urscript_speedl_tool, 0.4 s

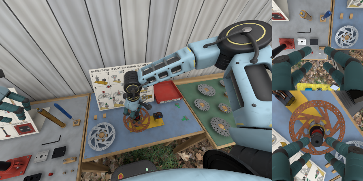R -13 471 256, 0 100 0, -50 0 -87, 30, tips 18 -23 131, 19 23 131, -19 23 131, -19 -23 131. L -409 302 157, 0 100 0, 98 0 21, 24, tips 19 20 131, 19 -20 131, -19 -20 131, -19 20 131. Base. Camera 1401, 0 76 66, 100 0 0

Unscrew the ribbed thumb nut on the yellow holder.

speedl(in_tool([0.000, 0.000, 0.000, 0.00, 0.00, 0.00]), a=5) # right
rq_move(208) # right
set_thumb([0.000, 0.012, 0.000]) # right
set_index([0.000, -0.019, 0.000]) # right
set_middle([0.000, -0.010, 0.000]) # right
set_ring([0.000, 0.010, 0.000]) # right
speedl(in_tool([0.000, 0.000, 0.000, 0.00, 0.00, 0.00]), a=5) # left
rq_move(201) # left
set_thumb([0.000, 0.000, 0.000]) # left
set_index([0.000, 0.000, 0.000]) # left
set_middle([0.000, 0.000, 0.000]) # left
set_ring([0.000, 0.000, 0.000]) # left
set_base([0.000, 0.000, 0.000])
